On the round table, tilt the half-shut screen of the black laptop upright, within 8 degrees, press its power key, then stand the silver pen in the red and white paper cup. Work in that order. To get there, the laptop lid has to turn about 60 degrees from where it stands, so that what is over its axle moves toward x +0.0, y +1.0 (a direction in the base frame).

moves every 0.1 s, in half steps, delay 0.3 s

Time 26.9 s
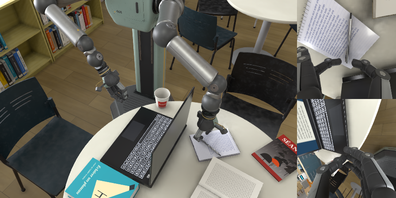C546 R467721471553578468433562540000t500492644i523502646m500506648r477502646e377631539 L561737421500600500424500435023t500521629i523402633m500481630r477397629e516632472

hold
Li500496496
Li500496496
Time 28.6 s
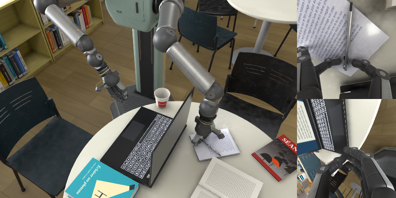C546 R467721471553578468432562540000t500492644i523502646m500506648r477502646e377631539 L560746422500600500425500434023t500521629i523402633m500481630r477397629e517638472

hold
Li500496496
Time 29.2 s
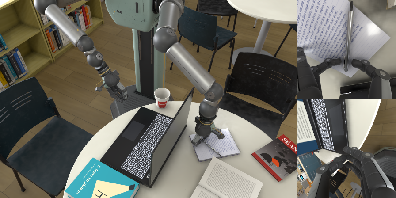C546 R467721471553578468433562540000t500492644i523502646m500506648r477502646e377631539 L560746422500600500425500434022t500521629i523398629m500481630r477397629e517639472

L500502503
L500504503
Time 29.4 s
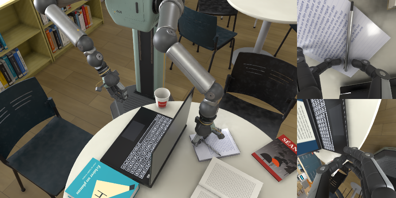C546 R467721471553578468433562540000t500492644i523502646m500506648r477502646e377631539 L560746422500600500425500434022t500521629i523397629m500481630r477397629e517639472

hold
Lt500500501
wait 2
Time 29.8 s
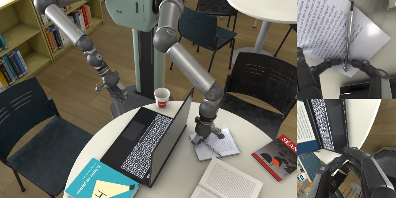C546 R467721471553578468433562540000t500492644i523502646m500506648r477502646e377631539 L560747422500600500425500434022t500520628i523397629m500481630r477397629e517639472

Lt500497501m500503501
Lt500496501m500505501
Lm500505500
Lt500497500m500505500
Lt500497500m500505500
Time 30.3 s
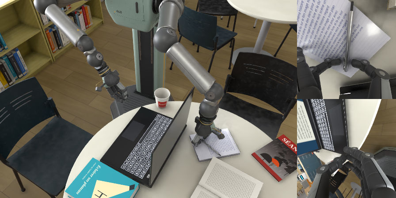C546 R467721471553578468433562540000t500492644i523502646m500506648r477502646e377631539 L560747422500600500425500434021t500520628i523397629m500481630r477397629e517639472

L500504506m500505500
Lt500497501m500504501
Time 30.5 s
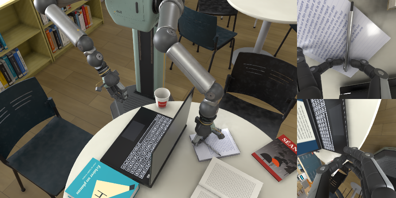C546 R467721471553578468433562540000t500492644i523502646m500506648r477502646e377631539 L560746422500600500425500434015t500517629i523397629m500485630r477397629e517639472

Lt500499499i500501501m500504498
Lt500492495i500505504m500514491r500504504
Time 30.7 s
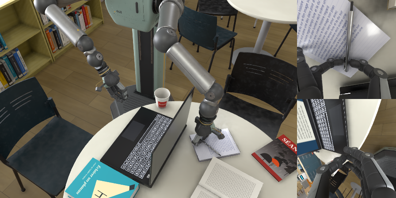C546 R467721471553578468433562540000t500492644i523502646m500506648r477502646e377631539 L560747422500600500425500434011t500516628i523397629m500487630r477397629e517639472

Lt500486491i500506505m500522483r500506505
L500502503t500485490i500506505m500523482r500506505
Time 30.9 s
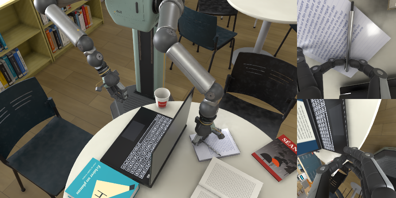C546 R467721471553578468432562540000t500492644i523502646m500506648r477502646e377631539 L560747422500600500425500434009t500515628i523397629m500489630r477397629e517639472

Lt500487493i500506505m500521486r500506505
L499498501t500490495i500506505m500518489r500506505
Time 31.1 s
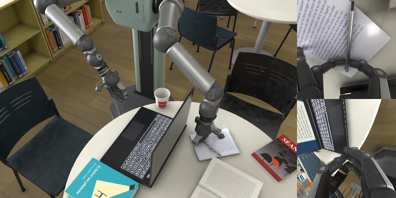C546 R467721471553578468432562540000t500492644i523502646m500506648r477502646e377631539 L560747422500600500425500434006t500515627i523398630m500490629r477398630e517639472

L497492503t500492497i500506505m500515491r500506505
L497484503i500506505m500515490r500502502
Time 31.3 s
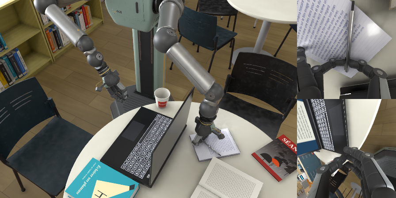C546 R467721471553578468432562540000t500492644i523502646m500506648r477502646e377631539 L560747422500600500425500434005t500513626i523400631m500491629r477402633e517639472

L499480501i500506505m500515489
L500472503t500490495i500503502m500519487e500478500
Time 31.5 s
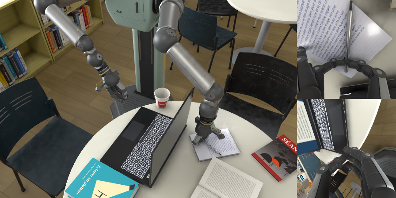C546 R467721471553578468432562540000t500492644i523502646m500506648r477502646e377631539 L560747422501600501425501433001t500511626i523401632m500493629r477405636e517639472

L499458504
L497448503t500489495i500501501m500520486r500499499
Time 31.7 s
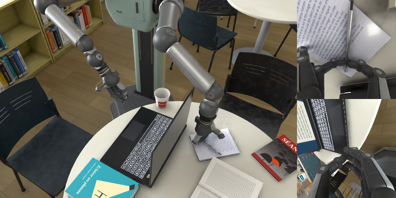C546 R467721471553578468432562540000t500492644i523502646m500506648r477502646e377631539 L560746422501600500425501434001t500511626i523404635m500493629r477408638e516638472

L499446504t500488494i500503502m500521485
L500450503
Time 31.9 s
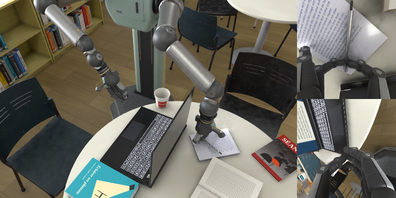C546 R467721471553578468433562540000t500492644i523502646m500506648r477502646e377631539 L560743422501600500425501434001t500511626i523408638m500493629r477409639e516636472

L500464503t500488493i500502501m500522483r500498499
L499478501t500487492i500502501m500523482
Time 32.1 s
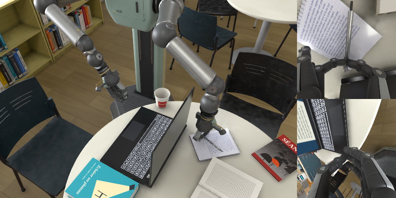C546 R467721471553578468432562540000t500492644i523502646m500506648r477502646e377631539 L560738422500600500425500434000t500511627i523408638m500493630r477410639e515632472

L500490503i500503502m500523481
Lt500487491i500504502m500524480
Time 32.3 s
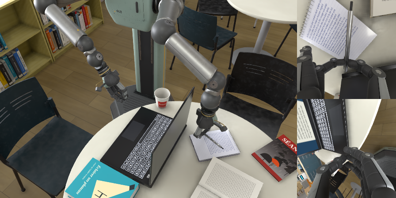C546 R467721471553578468433562540000t500492644i523502646m500506648r477502646e377631539 L560732422500600500425500434000t500511627i523410639m500493630r477412640e515629473

Lt500486491r500501500
Li500503501m500525479
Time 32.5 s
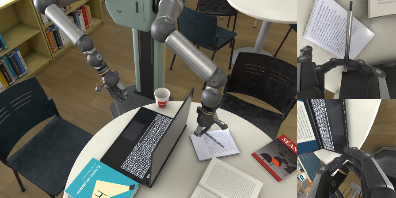C546 R467721471553578468432562540000t500492644i523502646m500506648r477502646e377631539 L560730422500600500425500434000t500511627i523411640m500493630r477410640e514627473

L509490508503494497500t500485490i500504502r500503502
L529476519508482494500i500505502r500506503
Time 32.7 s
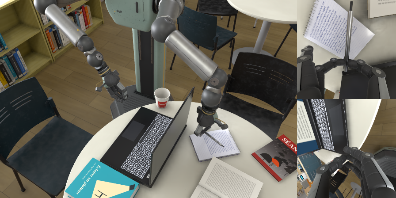C546 R467721471553578468432562540000t500492644i523502646m500506648r477502646e377631539 L560730422500600500425500434000t500511627i523413641m500493630r477409639e515627473

L545460531515470490500i500505502
L558448544524458487500
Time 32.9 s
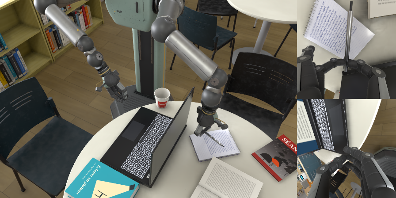C546 R468721471553578468432562540000t500492644i523502646m500506648r477502646e377631539 L560730422500600500425500434000t500510627i523416642m500493630r477411640e515627473

L559438554531452485500i500502501r500505502
L550434558534452488500
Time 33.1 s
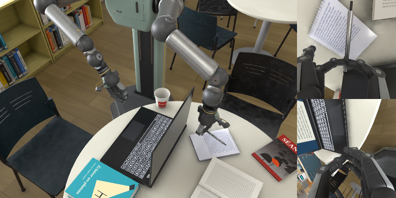C546 R467721471553578468433562540000t500492644i523502646m500506648r477502646e377631539 L563728424502600503429504429000t500510627i523418643m500493630r477413641e516626473

L534430563535452492500r500504502e591446515
L516424568537452496500e604438524
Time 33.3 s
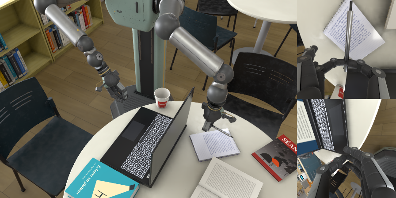C546 R467721471553578468433562540000t500492644i523502646m500506648r477502646e377631539 L569722428506599513441514420000t500510627i523421644m500492630r477417643e520623473

L492422572537454502500e607442533
L473426571536458506500e604444541
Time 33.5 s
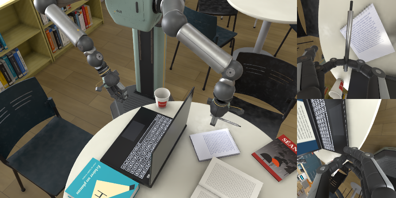C546 R468721471553578468433562540000t500492644i523502646m500506648r477502646e377631539 L575716434507596526458526413000t500510627i523422645m500493630r477420644e527620473

L452432571531462513500e597448548
L435438565523468519500
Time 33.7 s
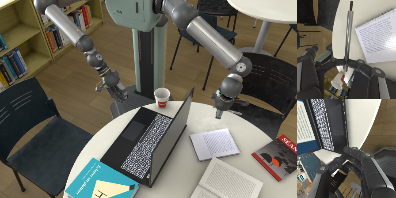C546 R468721471553578468433562540000t500492644i523502646m500506648r477502646e377631539 L577708441502592540474539412000t500510627i523422645m500492630r477421645e537612476

L422448561516474524500
L412458557511476527500
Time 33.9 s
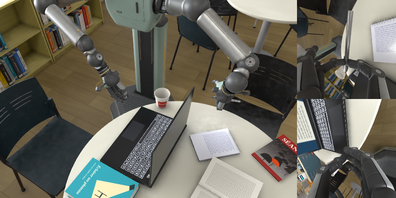C546 R468721471553578468432562540000t500492644i523502646m500506648r477502646e377631540 L574699449493586551487550414000t500510627i523422645m500492630r477422645e548606480

L407466555504478528500
L402472551495480531500
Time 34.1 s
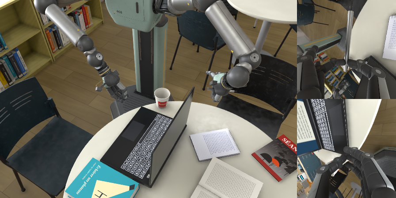C546 R468721471553578468432562540000t500492644i523502646m500506648r477502646e377631540 L568692456481580556494557418000t500510627i523422645m500492630r477422645e556599486

L398480546487480534500
L395490544481478537500
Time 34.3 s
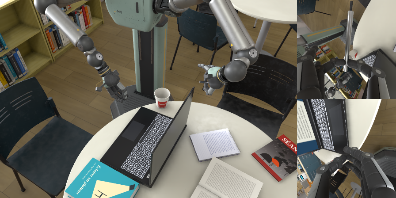C546 R467721471553578468433562540000t500492644i523502646m500506648r477502646e377631540 L558688462469576557496559420000t500510627i523422645m500492630r477422645e560594491

L393500539474476536500
L395508535466474536500
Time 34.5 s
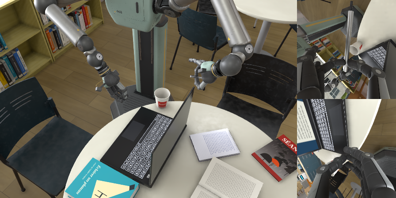C546 R467721471553578468433562540000t500492644i523502646m500506648r477502646e377631540 L548684467456572554496558419000t500510627i523422645m500493630r477422645e560588496

L399518531458472535500
L413526525455470529500
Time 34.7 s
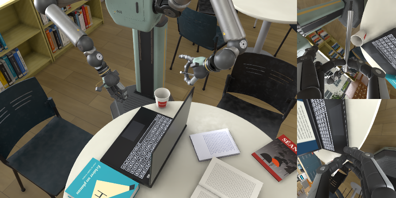C546 R467721471553578468433562540000t500492644i523502646m500506648r477502646e377631539 L536683471443569545495552415000t500510627i523422645m500492630r477422645e557583499

L428532520455470524500
L441536516457470519500
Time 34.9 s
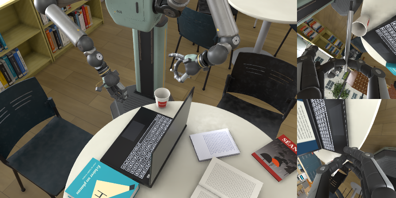C546 R467721471553578468432562540000t500492644i523502646m500506648r477502646e377631539 L524684475431565531497541409000t500510627i523422645m500492630r477422645e552580501

L458532510465474514500
L472524506476482508500
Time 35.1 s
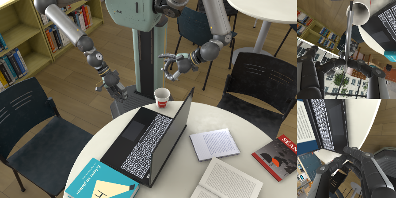C546 R467721471553578468433562540000t500492644i523502646m500506648r477502646e377631539 L514686477421560513504526404000t500510627i523422645m500492630r477422645e550578501

L485514505486490503500
L493504504
